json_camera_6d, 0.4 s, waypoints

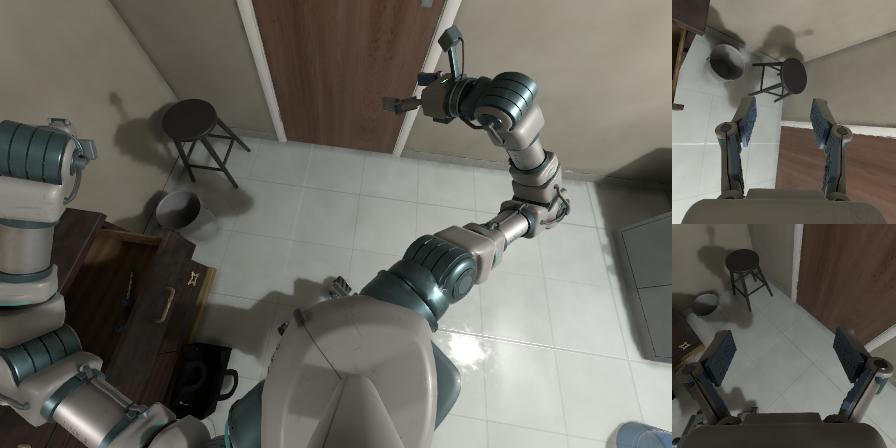R 143 -289 553, -56 -45 70, 77 -60 22, 96. L -518 -153 496, -59 -28 76, 5 -95 -32, 56. Base. Head -41 69. Camera 1545, 1 -37 -93
{"right": {"position": [0.143, -0.289, 0.553], "rotation": [-0.318, -0.660, -0.681, 0.767, -0.601, 0.225], "gripper": 0.096}, "left": {"position": [-0.518, -0.153, 0.496], "rotation": [-0.808, 0.149, -0.570, 0.048, -0.948, -0.316], "gripper": 0.056}, "base": [0.000, 0.000, 0.000], "head": [-0.709, 1.200]}

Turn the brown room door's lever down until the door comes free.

{"right": {"position": [0.149, -0.294, 0.560], "rotation": [-0.313, -0.664, -0.679, 0.766, -0.599, 0.233], "gripper": 0.096}, "left": {"position": [-0.512, -0.159, 0.498], "rotation": [-0.804, 0.146, -0.576, 0.050, -0.949, -0.310], "gripper": 0.056}, "base": [0.041, -0.080, -0.136], "head": [-0.710, 1.200]}
